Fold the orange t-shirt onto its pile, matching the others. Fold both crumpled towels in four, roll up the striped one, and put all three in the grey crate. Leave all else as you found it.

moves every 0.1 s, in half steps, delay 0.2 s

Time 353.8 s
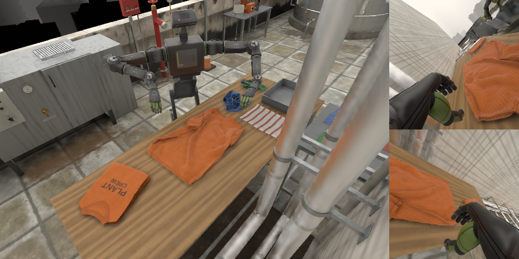C543 R433726551502599490523490403049t515515624i521579625m504579625r487579622l472582609e355668608 L582734561483587454557546568049t515485624i521422625m504421625r487420621l472419609e608671665

L488470466490480505500
L488466462489474507500
L490464463491468507500
L492466468495466509500
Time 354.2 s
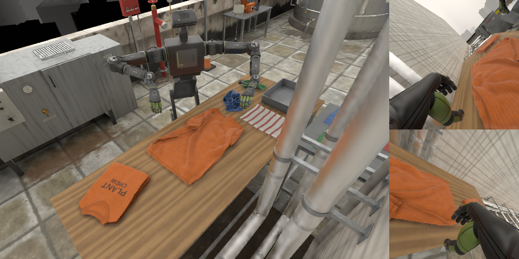C543 R433726551502599490523490403049t515515624i521579625m504579625r487579622l472582609e355668608 L580728553488583446543554572049t515485624i521421625m504421625r487420621l472419609e608673664

L493468476499464510500
L495474485504462512500e498522495
L497480497509462512500e498526499
L496490511516464510500e497526497
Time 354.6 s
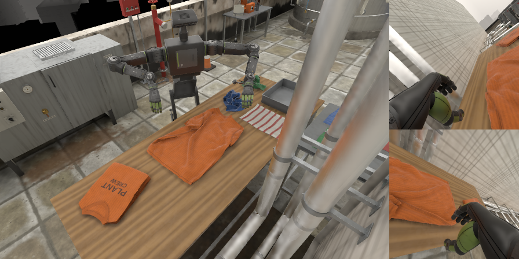C543 R433726551502600490523490403049t515515624i521579625m504579625r487579622l472582609e355668608 L579721547496582443518556581049t515485624i521421625m504421625r487420621l472419609e608677663

L496498524522468510500e497524501
L492504535525472509500e497520501
L491508544527476507500e497524503
L488510551530480506500e497522503
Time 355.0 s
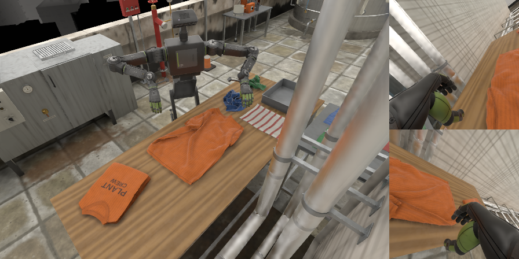C543 R433726551502599490523490403049t515515624i521579625m504579625r487579622l472582609e355668608 L579721550502589454495546589049t515485624i521421625m504421625r487420621l472419609e607681664

L487510555530484504500e497516501
L487508555528488504500e497514501
L488506551525492502500e498516506
L491504544521496501500e497516503
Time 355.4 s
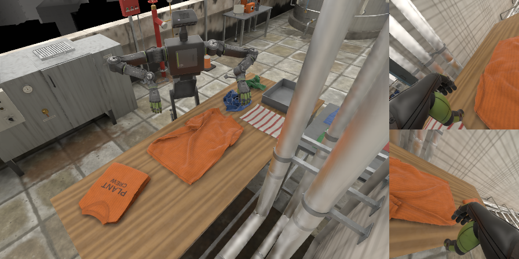C543 R433726551502600490523490403049t515515624i521579625m504579625r487579622l472582609e355668608 L576724564503597477480523595049t515485624i521421625m504421625r487420621l472419609e607686665

L493504533516498502500e497512501
L494502523510498501500
L498500512504498499500
hold
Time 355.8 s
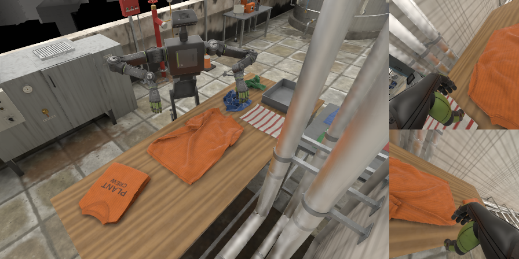C543 R433726551502599490523490403049t515515624i521579625m504579625r487579622l472582609e355668608 L574726571502599489477511597049t515485624i521421625m504421625r487420621l472419609e607688666

hold
hold
B500495504
B501487511
L495496502 B502478519
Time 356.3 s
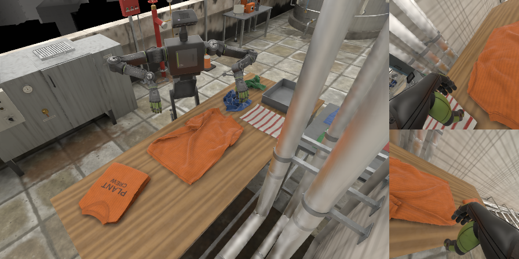C543 R433726551502600490523490403049t515515624i521579625m504579625r487579622l472582609e354668607 L574726572502599490476510597049t515485624i521421625m504421625r487420621l472419609e606688666

B503470525
B504462531
B505455538
B506449543
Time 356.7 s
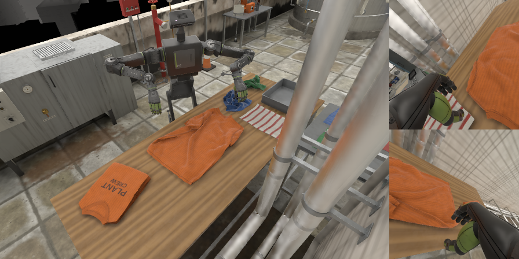C543 R431726545503599490529490405049t515515624i521579625m504579625r487579622l472582609e347668594 L570726575503599490470510595049t515485624i521421625m504421625r487420621l472419609e594688671

B507444547
B507441550
B507439552
R499498502 B508438553
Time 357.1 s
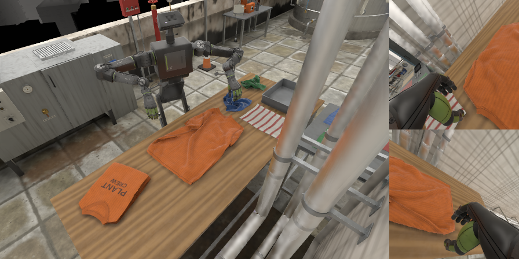C543 R426726532504599491542490410049t515515624i521579625m504579625r487579622l472582609e337668568 L561726580504599491458510590049t515485624i521421625m504421625r487420621l472419609e571688680

B508438552
B507439551
B507443548
B506447545
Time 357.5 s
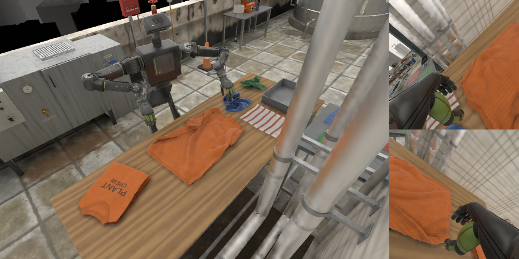C543 R424726515506599492556490418049t515515624i521579625m504579625r487579622l472582609e330668537 L548726585506599492444510582049t515485624i521421625m504421625r487420621l472419609e543688685

B505453540
B505459535
B504466529
B502474522
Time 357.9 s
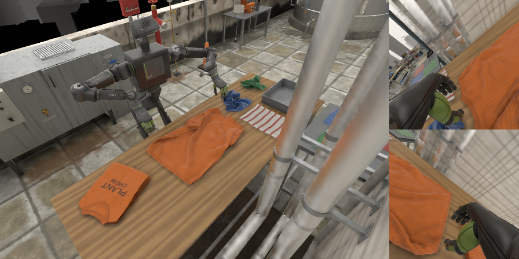C543 R423726501507600493566490426049t515515624i521579625m504579625r487579622l472582609e328668512 L538725587507599492434510574049t515485624i521421625m504421625r487420621l472419609e520688685

B501483514
B501492507
hold
hold
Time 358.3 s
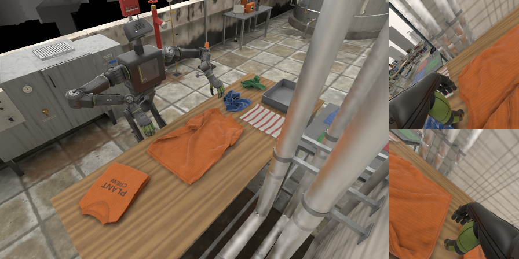C543 R424726495507600493570490430049t515515624i521579625m504579625r487579622l472582609e328668503 L533726587508599493430510570049t515485624i521421625m504421625r487420621l472419609e512688685

hold
hold
hold
hold
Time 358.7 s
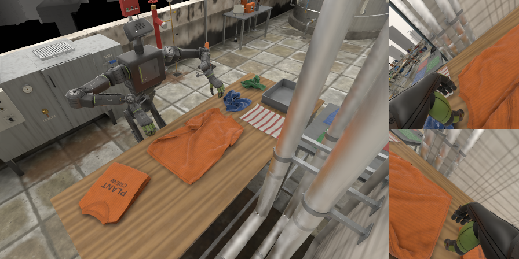C543 R425725496507599493571490430049t515515624i521579625m504579625r487579622l472582609e328668503 L534726588507599493429510570049t515485624i521421625m504421625r487420621l472419609e512688685

hold
hold
hold
E493503
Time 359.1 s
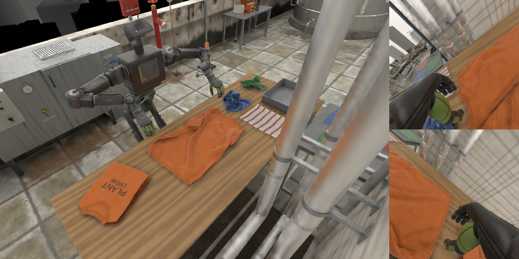C543 R424726496507600493571490430049t515515624i521579625m504579625r487579622l472582609e328668503 L533726588507599493429510570049t515485624i521421625m504421625r487420621l472419609e512688685

E482509
E475513
E479510
hold
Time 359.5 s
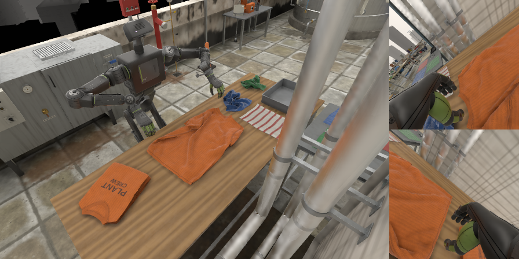C543 R424726496507600493571490430049t515515624i521579625m504579625r487579622l472582609e328668503 L534726588507599493429510570049t515485624i521421625m504421625r487420621l472419609e512688685

hold
hold
hold
hold
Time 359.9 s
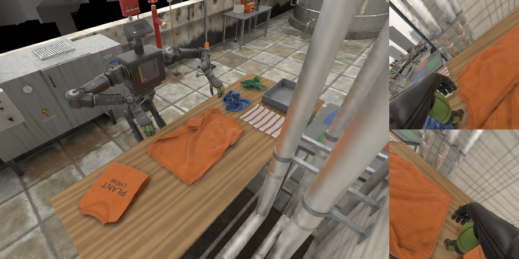C543 R424726496507599493571490430049t515515624i521579625m504579625r487579622l472582609e328668503 L534726588507599493429510570049t515485624i521421625m504421625r487420621l472419609e512688685

hold
R497508506 L483506497
R496518510501502501500t500502500i500499500r500499500l500499500 L468518493501502501500t500498500i500501500m500501500r500501500
R494528511t500501500m500499500 L451528487503504503500t500499500
R494536514501504501500l500498500 L438536483l500501500
R494542517503504503500 L431540481503504503500m500501500r500501500
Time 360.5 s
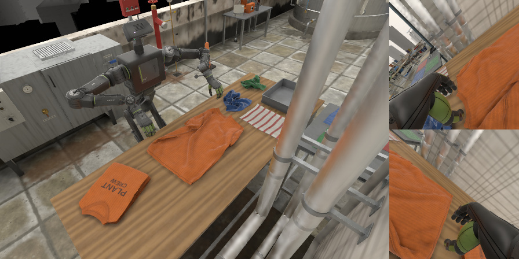C543 R424728497507600493570491429049t515515624i521579625m504579625r487579622l472582609e329668503 L530728587507600493430510570049t515485624i521422625m504421625r487421621l472419609e512689684

R493542518503504503500t500501500r500499500 L431540481503504503500r500501500l500502500
R491540517503504503500t500505500i500497500m500499500 L431540481503504503500t501495500i500502500m500502500r500501500
R491540517503504503500t500501500i499500500m499500500r500498500l500499500 L432540480503504503500t501500500i499500500m500501500r500502500
R494540517503504503500t500506500i500497500m500498500 L434540481503504503500t501494500i500503500m500502500
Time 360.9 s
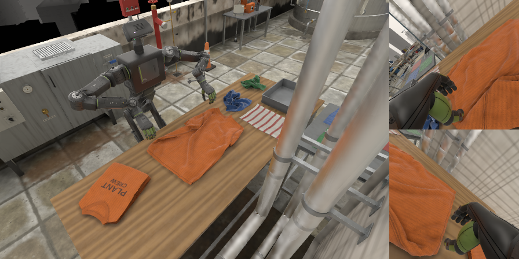C543 R423738500505600495568494427047t515516624i521578625m504578625r487578622l472580609e332671501 L514738582505600495432507573047t515484624i521422625m504422625r488422621l472420609e512699676

R494540517501504501500t500501500i500499500m500499500l501498500 L432540483503504503500t500501500i500500501m500501500l500501500
R494540517501504501500t500505500i500497500m500499500r500499500e523508492 L431540481503504503500t500496500i500502500m500502500
R494540517503504503500t500499500i500499500r500499500 L431540481503504503500t499500500m500501500r500501500l500502500
R494540517503502503500t500498500m500498500r500499500l500499500 L434540481503504503500m500501500e485540456
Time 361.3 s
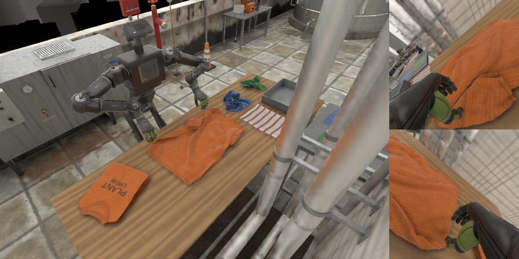C543 R422747504503600497566496425041t515520624i521575625m504576625r487577622l472578609e336674499 L499747578502600498434503575042t516481624i521424626m504424625r488424621l472421609e510709667

R493540518503502503500t500498500r500499500 L435540483503504503500i500501500r500501500e483538458
R494532514501504501500 L446532486r500501500e483534466
R496522510 L462522490501502501500
R499510507 L480510497
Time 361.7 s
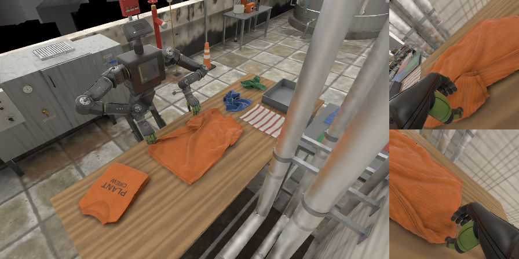C543 R420756507501600500564499423040t515519624i521574625m504575625r487575622l473577609e340677498 L485756573500600500436500577040t515480624i521426625m504425625r488424621l472423609e507717658

L493502501
hold
hold
hold
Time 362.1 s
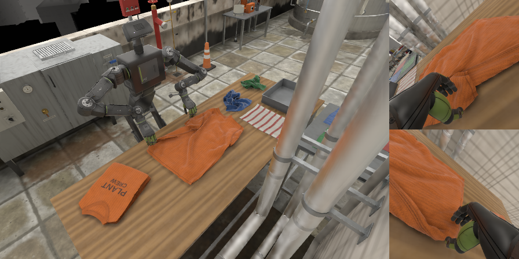C543 R420759508501600500563499423040t515519624i521574625m504575625r487575622l473577609e341678498 L481758572500600500437500577040t515480624i521426625m504425625r488425621l472423609e505719657

hold
R500496503 L503498503
L503500503
R503496503
R501498501
hold
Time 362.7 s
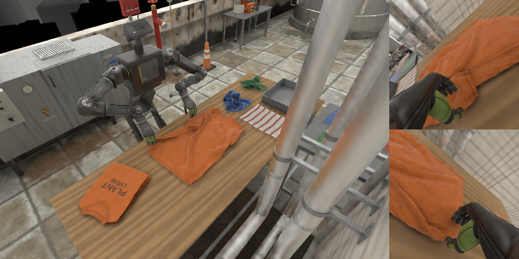C543 R420758508501600500563499423040t515519624i521574625m504575625r487575622l473577609e341678498 L482759572500600500437500577040t515480624i521426625m504425625r488425621l472423609e506719657

hold
R499504501 L499504501
R499512501 L496512501
R497522500 L494522500
R497528500 L494528497
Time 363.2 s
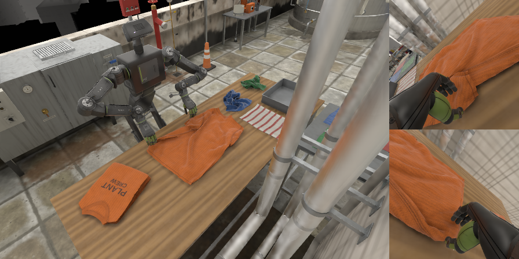C543 R420759508501600500563499423040t515519624i521574625m504575625r487575622l473577609e341678498 L482759572500600500437500577040t515480624i521426625m504425625r488425621l472423609e505719657

R497530500 L492530497
R497528500 L493528499
R497522500 L496522499
R496514501 L496516499
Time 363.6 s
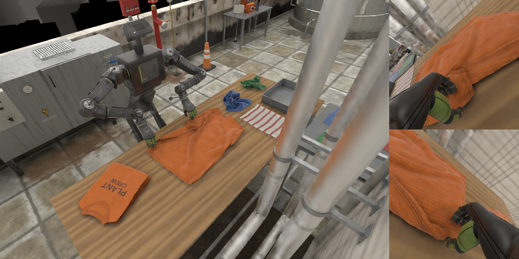C543 R420766507501600500563500423040t515519624i521574625m504575625r487575622l473577609e343682498 L480766571500600500437500577040t515480624i521426625m504425625r488425621l472423609e503722657

R499506501499500501500 L496508501
hold
hold
hold
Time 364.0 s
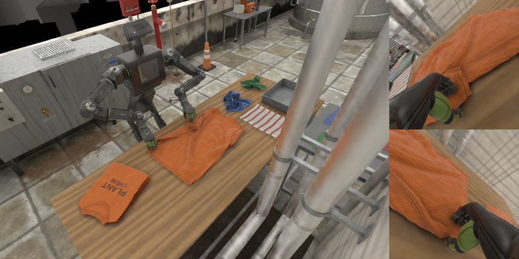C543 R420769507500600500563500423040t515519624i521574625m504575625r487575622l473577609e343683498 L480769571500600500437500577040t515480624i521426625m504425625r488425621l472423609e502723657

R499504501 L501504501
R499512501 L501510501
R500516503 L499514501
R500514503 L499514501
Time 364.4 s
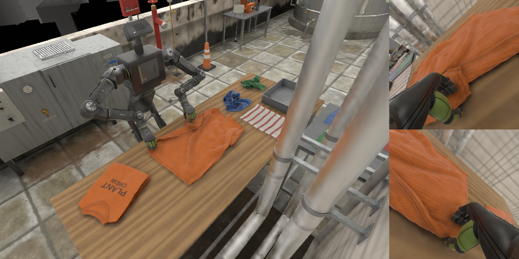C543 R419770507500600500563500423040t515519624i521574625m504575625r487575622l473577609e344683498 L480770571500600500437500577040t515480624i521426625m504425625r488425621l472423609e502724657

R499508501
hold
hold
hold
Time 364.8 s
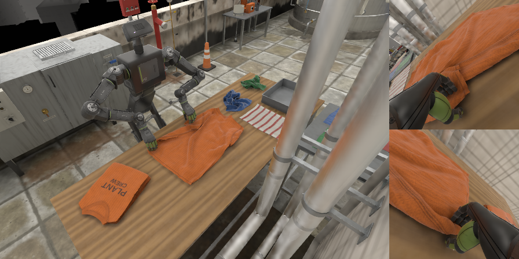C543 R420772507501600499563499423039t515519624i521574625m504574625r487575622l473577609e344684498 L480772571500600500437500577040t515480624i521426625m504425625r488425621l472423609e501724658

Rt500503499i500499500r500494500l500494500 L499500501t500497500i500502500m500501500r500506500l500506500
Rt501509498i500496499m500499500 Lt501492499i500505499m500502499
Rt500503500i500499500m500500501 Lt500497500i500502500m500501500r500505500l500505500
Rt501511498i500494499m500497500r500498500 Lt501488498i500507499m500504499r500503500l500503500
Rt500501500i500499500m500500501l500499500 Lt500498500i500501500m500501500
Rt501510498i500494499m500497500r500498500l500498500 Lt501490498i500506499m500503500r500502500l500502500
